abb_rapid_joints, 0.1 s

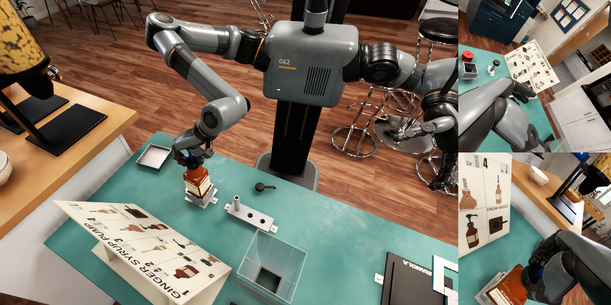R joints 104 74 -98 123 88 -106 152, 514 -262 962, 0 -1 -100, 5 -100 1, 32, tips 10 21 123, 25 67 124, 6 73 125, -14 42 56. L joints -12 69 45 137 -115 69 -54, 481 275 1127, 75 -61 -26, -53 -78 32, 96, tips 17 13 122, 29 -106 123, 6 -107 125, -18 -107 121. Torso joints 560. Base. Camera 886 30 1523, -60 -26 -76, -33 94 -6
T_ROB_R: MoveAbsJ [103.6,73.9,-98.4,123.0,87.7,-106.4,151.9], vmax, fine, tool0;
T_ROB_R: g_MoveTo 32.1;
T_ROB_R: Set_thumb [9.7,21.3,122.7];
T_ROB_R: Set_index [25.4,67.3,124.2];
T_ROB_R: Set_middle [5.6,72.6,124.8];
T_ROB_R: Set_ring [-13.5,42.5,56.0];
T_ROB_L: MoveAbsJ [-12.1,68.7,44.7,137.4,-115.1,68.7,-54.0], vmax, fine, tool0;
T_ROB_L: g_MoveTo 96.0;
T_ROB_L: Set_thumb [16.8,12.6,122.0];
T_ROB_L: Set_index [29.1,-105.9,123.5];
T_ROB_L: Set_middle [5.6,-106.9,124.6];
T_ROB_L: Set_ring [-18.0,-107.0,121.0];
Set_torso [559.9];
Set_base [0.0,0.0,0.0];

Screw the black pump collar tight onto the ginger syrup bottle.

T_ROB_R: MoveAbsJ [103.6,73.8,-98.3,123.0,88.4,-106.8,152.9], vmax, fine, tool0;
T_ROB_R: g_MoveTo 17.5;
T_ROB_R: Set_thumb [17.0,33.8,120.3];
T_ROB_R: Set_index [24.9,62.8,122.7];
T_ROB_R: Set_middle [5.6,65.6,122.8];
T_ROB_R: Set_ring [-13.3,41.7,56.7];
T_ROB_L: MoveAbsJ [-12.2,68.6,44.9,137.5,-115.0,68.8,-54.0], vmax, fine, tool0;
Set_base [0.1,0.0,0.0];
